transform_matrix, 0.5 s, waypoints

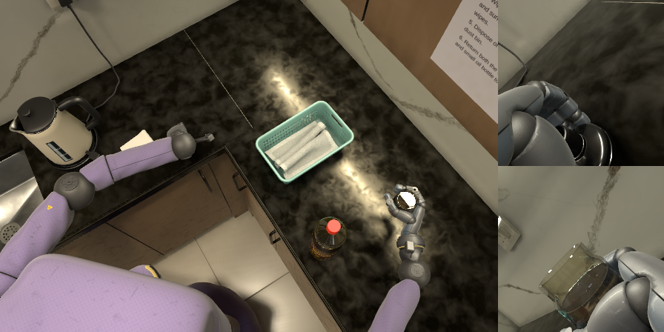R 574 -557 137, 67 74 -5, 74 -67 1, 18, tips 17 18 105, 26 51 105, 7 51 105. L 653 72 17, 1 0 -100, -71 -70 -1, 46, tips 17 -8 106, 26 -69 107, 7 -69 107. Camera 203 -340 1108, 35 17 -92, 24 -97 -8
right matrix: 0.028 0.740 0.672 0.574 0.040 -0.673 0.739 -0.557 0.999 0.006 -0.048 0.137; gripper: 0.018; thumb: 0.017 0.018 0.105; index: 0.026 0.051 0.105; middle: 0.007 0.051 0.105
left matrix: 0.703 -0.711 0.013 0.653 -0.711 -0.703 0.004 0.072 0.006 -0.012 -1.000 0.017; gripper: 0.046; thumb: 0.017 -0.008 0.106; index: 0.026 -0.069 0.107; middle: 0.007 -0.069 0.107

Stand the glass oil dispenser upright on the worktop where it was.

right matrix: 0.041 0.637 0.770 0.657 0.031 -0.771 0.636 -0.574 0.999 -0.002 -0.051 0.073; gripper: 0.003; thumb: 0.019 0.039 0.101; index: 0.026 0.036 0.099; middle: 0.007 0.047 0.105
left matrix: 0.703 -0.711 0.012 0.652 -0.711 -0.703 0.005 0.073 0.005 -0.012 -1.000 0.014; gripper: 0.031; thumb: 0.019 -0.046 0.096; index: 0.026 -0.043 0.097; middle: 0.007 -0.054 0.103
